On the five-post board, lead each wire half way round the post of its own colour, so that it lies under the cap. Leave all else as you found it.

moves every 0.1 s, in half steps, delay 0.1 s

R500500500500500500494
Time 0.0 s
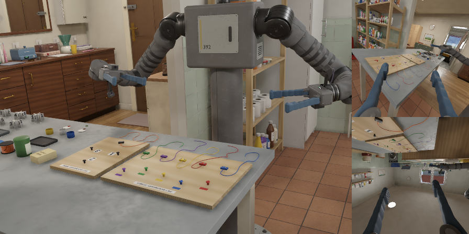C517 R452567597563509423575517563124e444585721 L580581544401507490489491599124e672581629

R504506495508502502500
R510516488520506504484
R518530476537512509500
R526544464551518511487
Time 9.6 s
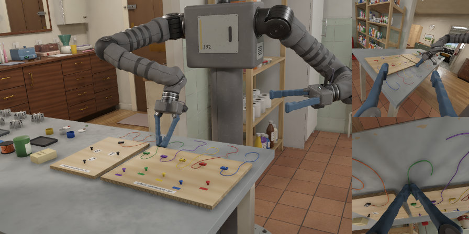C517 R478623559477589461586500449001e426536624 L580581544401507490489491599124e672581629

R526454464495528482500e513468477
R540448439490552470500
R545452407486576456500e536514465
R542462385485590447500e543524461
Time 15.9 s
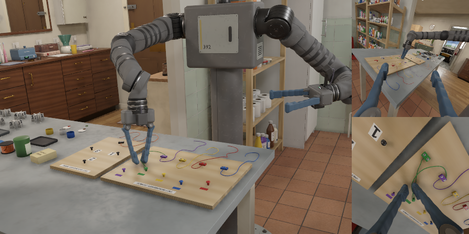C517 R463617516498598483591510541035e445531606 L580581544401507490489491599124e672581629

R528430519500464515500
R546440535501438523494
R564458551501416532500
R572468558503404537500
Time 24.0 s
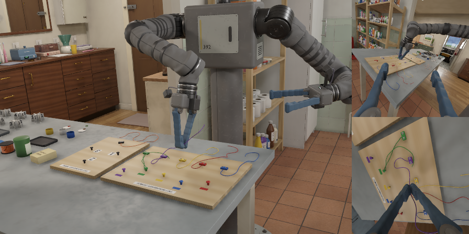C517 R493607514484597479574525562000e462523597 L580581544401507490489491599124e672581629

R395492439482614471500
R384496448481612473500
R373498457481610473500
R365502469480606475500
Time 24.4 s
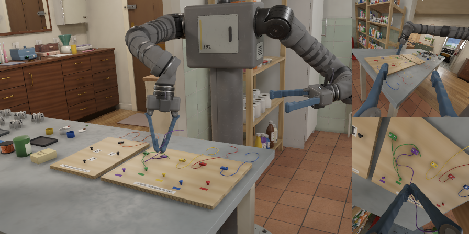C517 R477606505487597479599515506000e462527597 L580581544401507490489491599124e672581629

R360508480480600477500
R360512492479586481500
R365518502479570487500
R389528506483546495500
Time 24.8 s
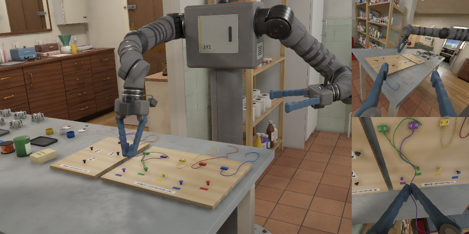C517 R451607501487596475582496443000e456532600 L580581544401507490489491599124e672581629

R420540502487524502500
R453542498490510505500
R472534496491504508500
R487522496
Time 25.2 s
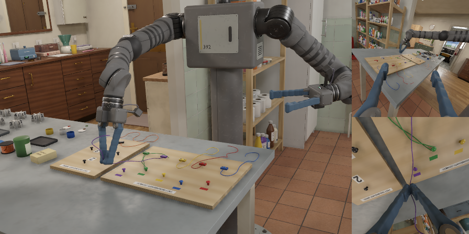C517 R438613501483594470572492431000e452536603 L580581544401507490489491599124e672581629

hold
hold
hold
hold
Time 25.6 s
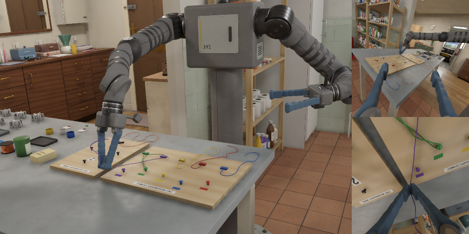C517 R437615501481593469572492431000e452537603 L580581544401507490489491599124e672581629

R497506497498498501500
R499514496
R500520492498498501500
R504518487496498501500
R511512478491498501500
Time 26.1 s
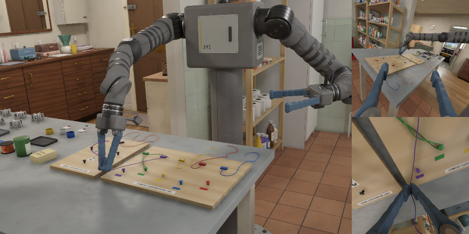C517 R437617501481593468573491432000e453538603 L580581544401507490489491599124e672581629

R515506473489496503500
R523502467488490505500
R527500466491478510500
R532498470498454520500
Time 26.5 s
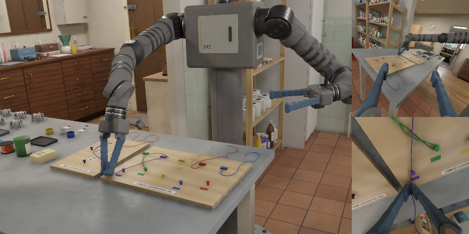C517 R440619496481591462575488435000e456541602 L580581544401507490489491599124e672581629

R537498474505430531500
R541496481512410537500
R545494489519400541500
R549490498523396541500
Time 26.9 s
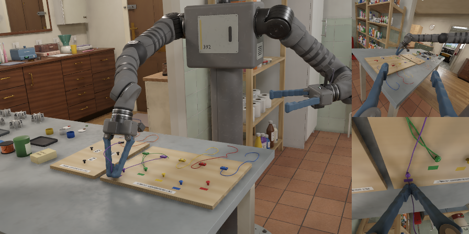C517 R446619492483589458595505470000e458540601 L580581544401507490489491599124e672581629

R548486506527394540500
R541486515529394536500
R537488522529394534500
R534494527529394530500
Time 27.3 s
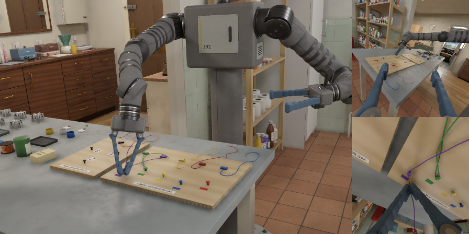C517 R454617494487592463590527534000e460537599 L580581544401507490489491599124e672581629

R530496530529394528500
R523502534528392525500
R518504537526392523500
R509504538525390522500
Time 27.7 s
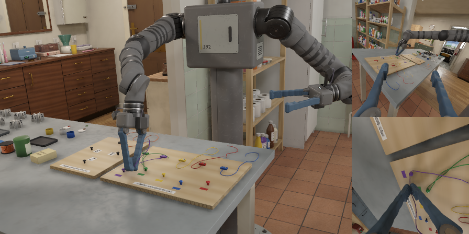C517 R459616498491595470553529579000e461535598 L580581544401507490489491599124e672581629

R504502541522388524500
R500506540521386521500
R493510542519386520500
R488512538517386518500
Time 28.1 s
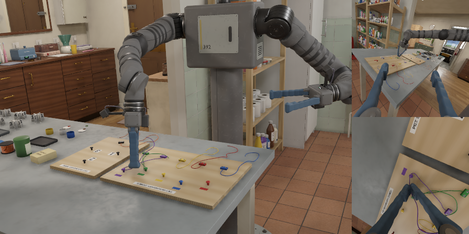C517 R460617505495598480480519596000e458533599 L580581544401507490489491599124e672581629

R481510536516390517500e481502509
R481508528512400514500
R481506521509418511500
R485504514504446507500
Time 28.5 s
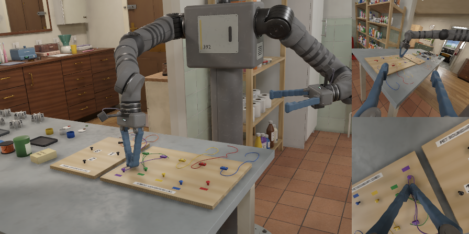C517 R457619511496599486425507566000e454533601 L580581544401507490489491599124e672581629

hold
hold
hold
hold
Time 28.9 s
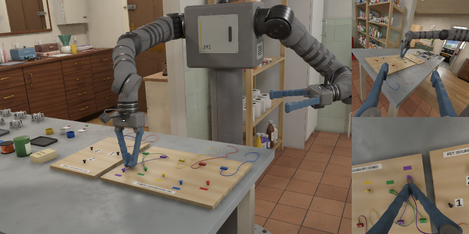C517 R456619512497599486415504552000e453532602 L580581544401507490489491599124e672581629

R503500505
R504500507
R505502510
R507502511
R508502509
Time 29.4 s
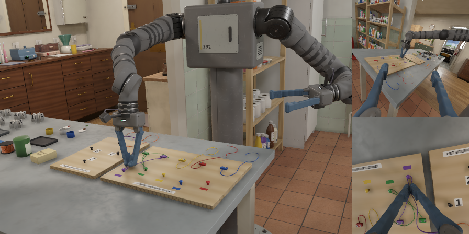C517 R456619513496599486415504552000e451532602 L580581544401507490489491599124e672581629

R506500506
hold
hold
R503498503502502499537 L484500497504498489493
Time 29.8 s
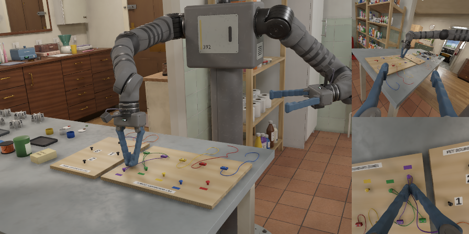C517 R456619514496599486415504552000e451532603 L580581544401507490489491599124e672581629

R503496503 L464500493508496473479
R503490503 L436506489512490455500
R502480501500500500500 L419516485515486444469
R500462500 L409528484514482440500e541412373
